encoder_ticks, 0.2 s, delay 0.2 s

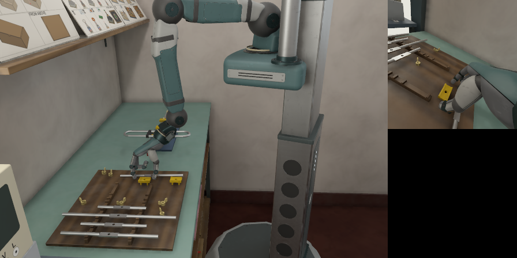R joints -46 75 112 -49 30, 364 357 37, -12 31 -94, 93 38 0, 35, tips 15 12 124, 15 81 126, 7 43 73. Torso joints 792. Base. Camera -258 1147 623, 43 -82 -39, -89 -46 -3
1525,2907,3321,1494,2394,35,15,12,124,15,81,126,7,43,73,792,0,0,2048

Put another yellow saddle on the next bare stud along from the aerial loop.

1495,2845,3451,1438,2340,36,15,11,124,15,81,126,7,44,74,792,0,0,2048
